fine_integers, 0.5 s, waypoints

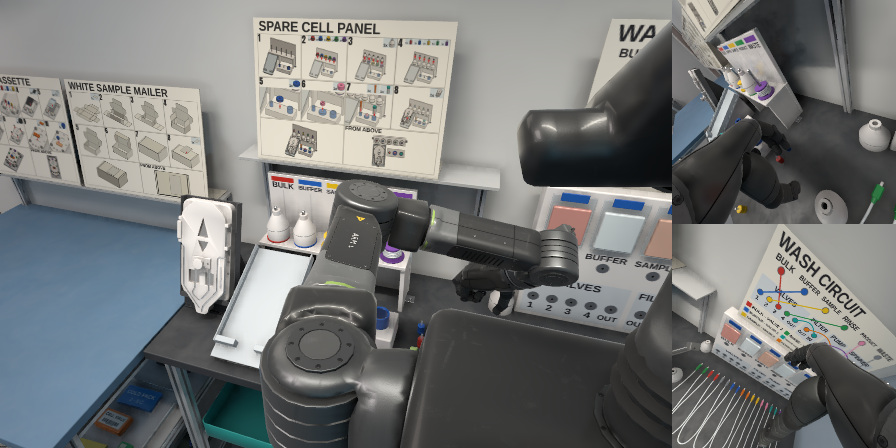R 449 -229 1345, -1 0 -100, 100 0 -1, 96, tips 15 -12 123, 21 106 124, 4 106 125, -13 107 122, -28 104 102. L 494 71 970, 15 -3 -99, -44 -90 -4, 46, tips 15 -16 124, 24 -77 125, 6 -77 125, -10 -40 66, -21 -39 59. Base. Camera -209 125 1567, 80 28 -53, 32 -95 -2
44939,-22943,134452,-22181,-22175,32,9600,1496,-1195,12309,2111,10563,12425,395,10617,12531,-1254,10667,12163,-2815,10435,10223,49426,7113,97028,-30476,7064,-2346,4636,1476,-1584,12398,2352,-7727,12533,598,-7714,12493,-970,-3985,6601,-2141,-3948,5923,0,0,0

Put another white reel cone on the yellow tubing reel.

44942,-22957,134423,-22188,-22180,43,9600,1493,-1193,12310,2112,10562,12425,393,10616,12531,-1256,10666,12164,-2816,10434,10224,48418,1501,92596,-30565,7096,-2500,4689,1465,-1597,12399,2359,-7725,12559,593,-7670,12539,-973,-3977,6602,-2122,-3948,5894,6,18,1
